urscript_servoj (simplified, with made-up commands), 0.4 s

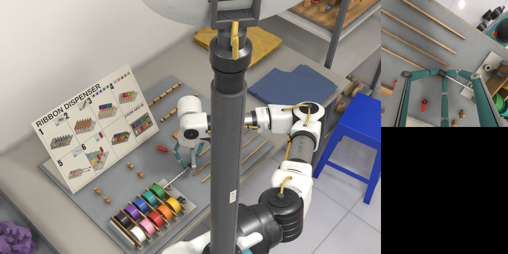R joints 80 54 -89 117 79 -85 -42, 529 -227 51, 0 1 -100, -26 96 1, 18, tips 0 -23 200, 10 6 200, -10 6 200. Torso joints 329. Base. Camera -385 283 1449, 58 -32 -75, -49 -87 0
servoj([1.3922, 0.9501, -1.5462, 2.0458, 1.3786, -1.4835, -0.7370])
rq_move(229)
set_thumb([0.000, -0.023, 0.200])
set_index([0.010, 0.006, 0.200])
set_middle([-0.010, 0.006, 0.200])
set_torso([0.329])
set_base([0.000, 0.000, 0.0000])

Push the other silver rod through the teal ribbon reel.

servoj([1.3828, 0.8042, -1.5548, 2.1111, 1.3538, -1.5103, -0.5281])
rq_move(250)
set_thumb([0.000, -0.011, 0.197])
set_index([0.006, -0.003, 0.197])
set_middle([-0.006, -0.003, 0.198])
